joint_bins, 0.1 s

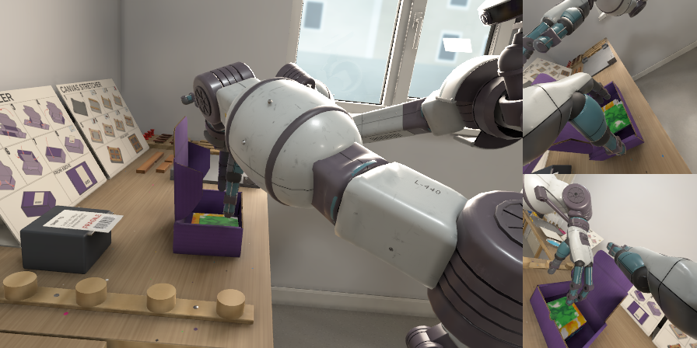R joints 85 48 -47 123 48 -53 28, 735 -54 1048, 40 31 -86, 67 54 51, 35, tips 73 128 92, 38 178 119, 6 190 125. L joints 101 43 -63 101 99 -71 -34, 713 73 957, 1 -4 -100, -8 100 -4, 108, tips 22 6 153, 30 -122 155, 6 -122 154. Torso joints 382. Base. Camera 670 817 1227, -2 -96 -28, -99 0 10

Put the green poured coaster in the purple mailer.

128 128 128 129 127 127 129 76 128 128 128 128 128 128 128 128 128 125 125 126 125 125 133 128 231 128 128 128 128 128 128 128 128 128 128 128 128 128
